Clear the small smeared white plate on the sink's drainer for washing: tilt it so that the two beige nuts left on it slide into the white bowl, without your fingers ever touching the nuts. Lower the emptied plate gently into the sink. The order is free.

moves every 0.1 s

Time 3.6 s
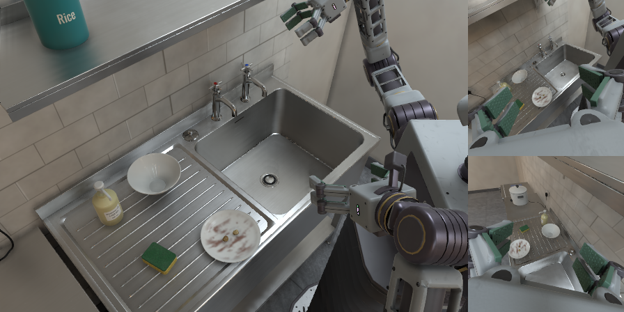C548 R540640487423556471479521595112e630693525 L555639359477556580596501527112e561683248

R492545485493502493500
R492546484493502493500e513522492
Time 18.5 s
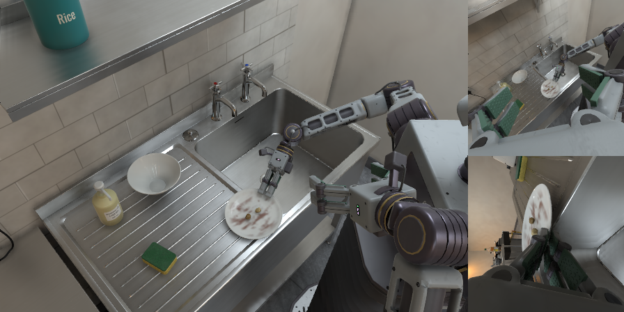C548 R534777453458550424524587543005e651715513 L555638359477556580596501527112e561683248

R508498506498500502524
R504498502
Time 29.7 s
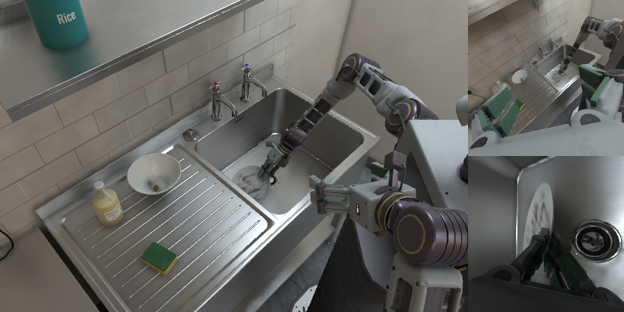C548 R538833516447579469568561540005e612696523 L555639359477556580596501527112e561683248

R502513500
R502515499
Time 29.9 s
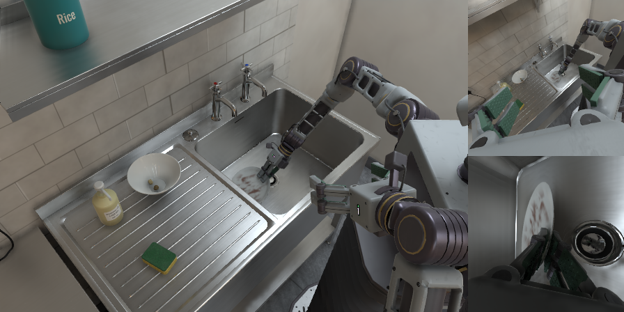C548 R538836516446578469567563539006e611699522 L555638359477556580596501527112e561683248

R502515499
R501513498
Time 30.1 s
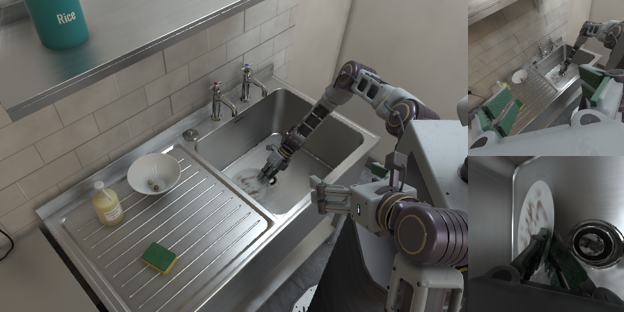C548 R539839516446578469567563539007e610702521 L555639359477556580596501527112e561683248

R501510499
R501506499
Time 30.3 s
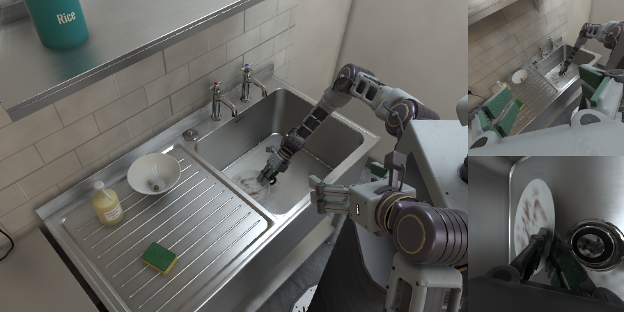C548 R539842516446578469568562539009e609704521 L555639359477556580596501527112e561683248

R501504499
hold
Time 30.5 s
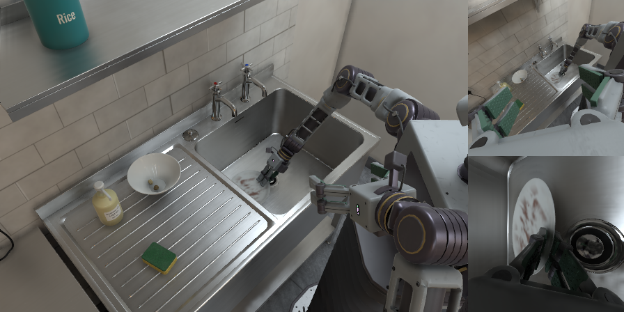C548 R539843516446578469568562539009e609705520 L555638359477556580596501527112e561683248

hold
R501500499
R501501499
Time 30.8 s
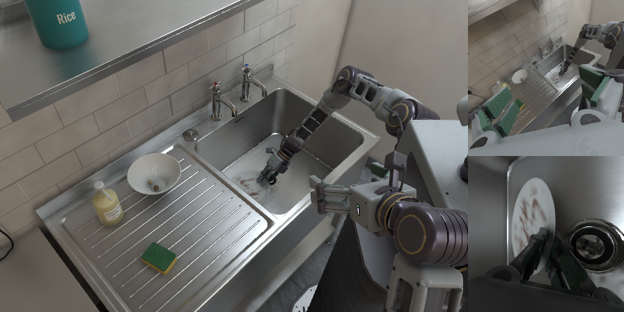C548 R539843516446578469568562539009e609706520 L555639359477556580596501527112e561683248

R501503499
R501505499
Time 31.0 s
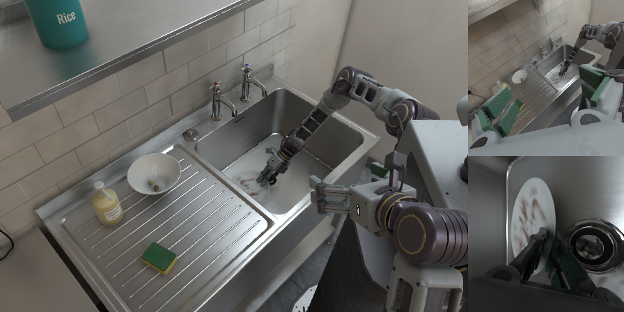C548 R539844516446578469567562539009e609706520 L555638359477556580596501527112e561683248

R501506499
R501507498
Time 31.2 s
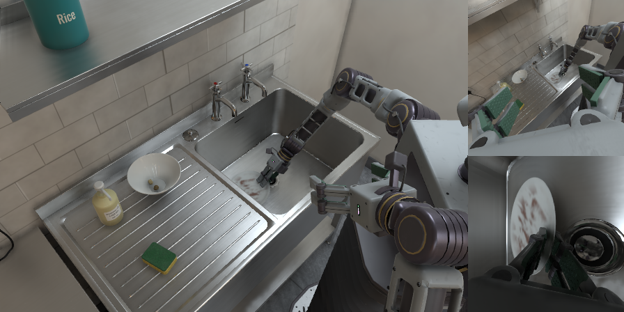C548 R539844516445577468567563539010e608707519 L555638359477556580596501527112e561683248

R501508498
R500496499499500500500
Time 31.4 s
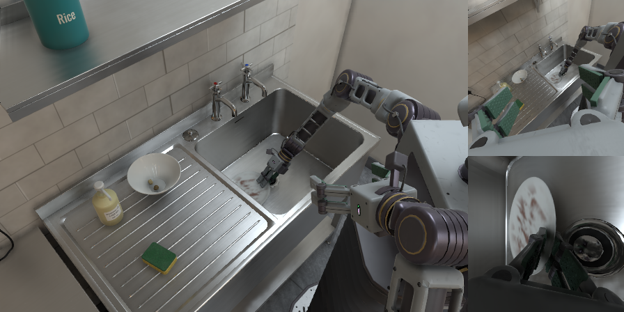C548 R539845516445577468566564539011e608709519 L555638359477556580596501527112e561683248

R500494499
hold
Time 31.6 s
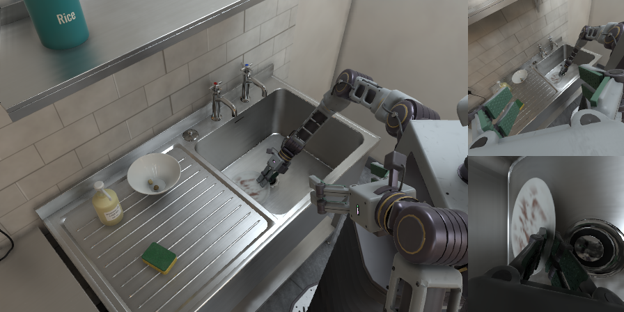C548 R539844516444576467566565538009e609708519 L555639359477556580596501527112e561683248

hold
hold
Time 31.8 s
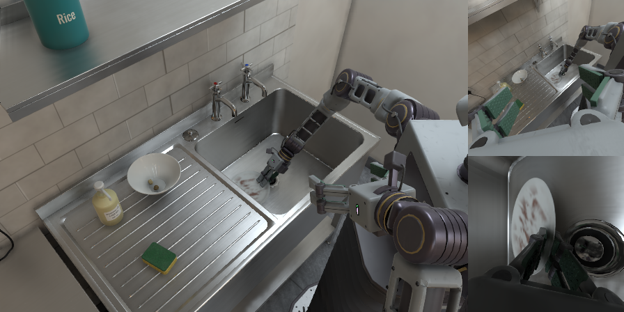C548 R539844516444576467566565538009e609708519 L555639359477556580596501527112e561683248

R501499499501500499500
R501500499
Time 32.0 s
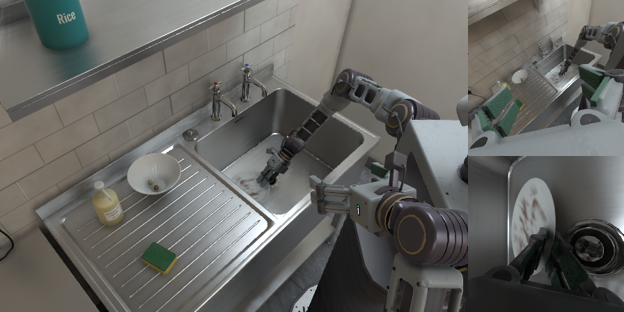C548 R539844516444576467566565538009e609708519 L555638359477556580596501527112e561683248

R501502499
R501504499
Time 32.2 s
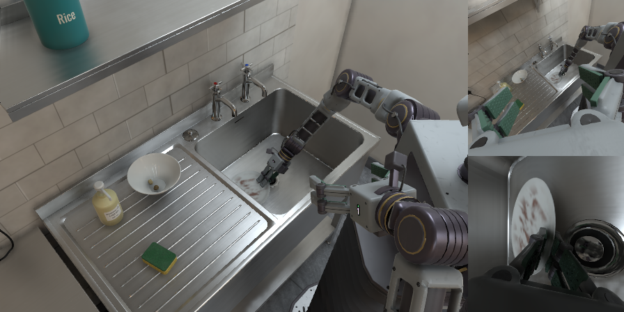C548 R539844516444576467565565538009e609708519 L555638359477556580596501527112e561683248

R501506499
R500506499
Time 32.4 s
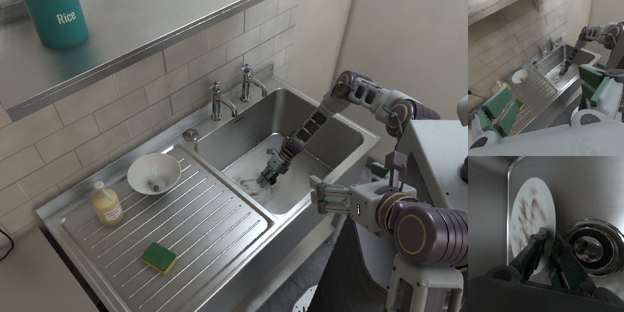C548 R539845516443575466565566538010e609710518 L555638359477556580596501527112e561683248

R500507498
R500508498
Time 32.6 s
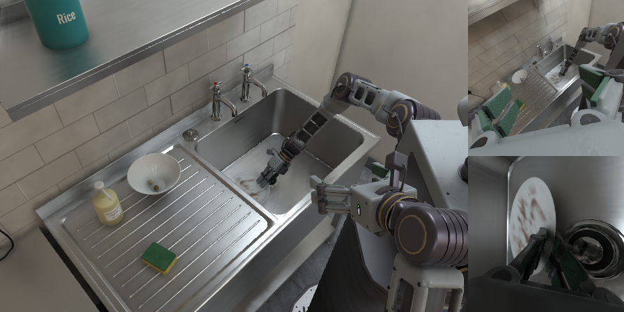C548 R539846516442574466564567538010e608711518 L555638359477556580596501527112e561683248

R501508498
R501508498
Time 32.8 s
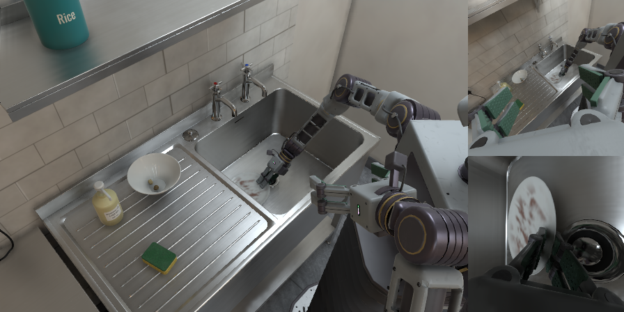C548 R539847516442574466564567538011e608712517 L555638359477556580596501527112e561683248

R501509498
R501509498
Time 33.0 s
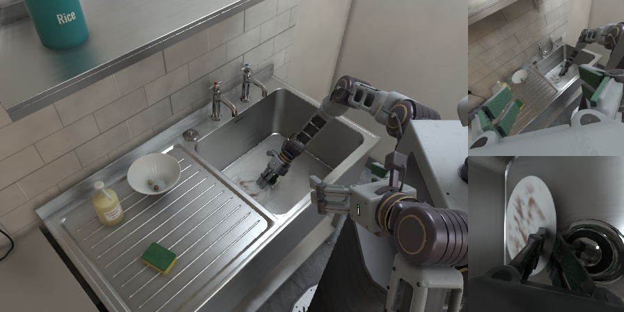C548 R539848516442574466564567537012e608713517 L555638359477556580596501527112e561683248

R501498500500500500500
hold
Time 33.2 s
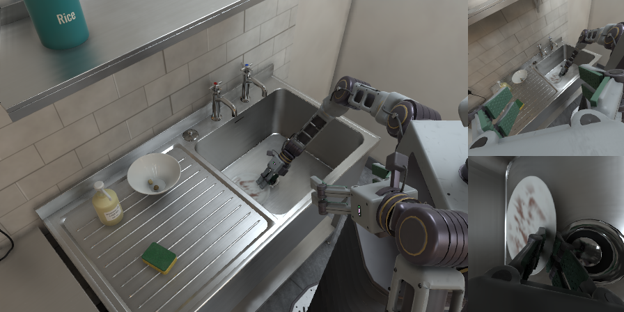C548 R539848516441573466563568537011e608714516 L555639358477556580596501527112e561683248

hold
R501501499
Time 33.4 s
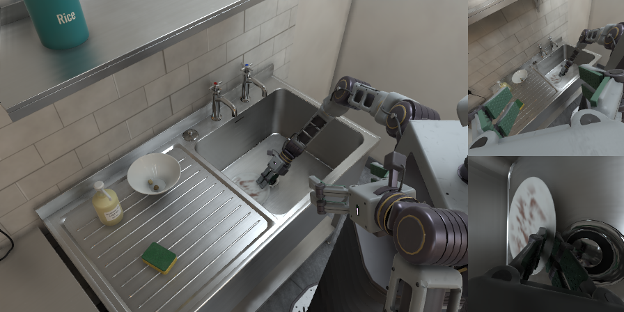C548 R539848517440572465562569537011e608714516 L554639359477556580596501527112e561683248

R501500499
hold
